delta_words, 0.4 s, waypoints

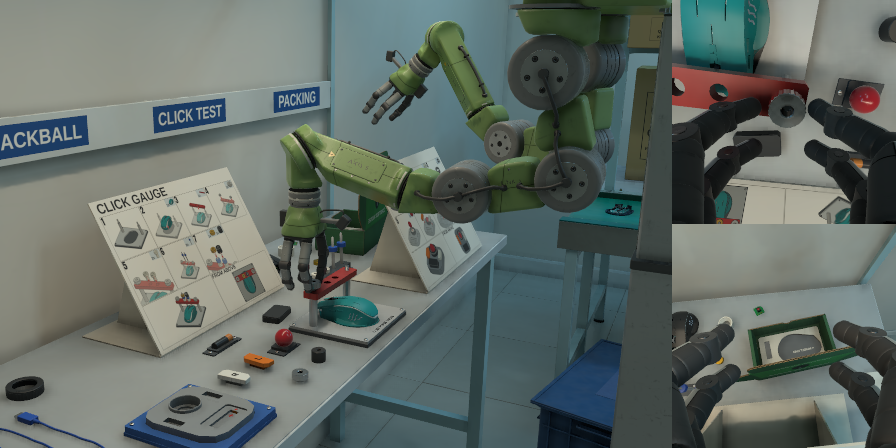R 116 197 1882, -57 74 35, 53 0 85, 74, tips 18 -45 146, 18 45 147, -18 45 147, -18 -45 147. L -56 460 1329, 0 100 0, -36 0 -93, 35, tips 19 25 147, 18 -25 147, -18 -26 147, -18 25 146. Base. Camera 562, 0 25 97, 100 -1 0

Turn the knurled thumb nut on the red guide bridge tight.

R right 0 tipaway 0 open 1t500500500i500500500m500499500r500500500 L right 2 near 16 ccw 54 open 1t500500500i500499500m500500500r500499500 B500500500
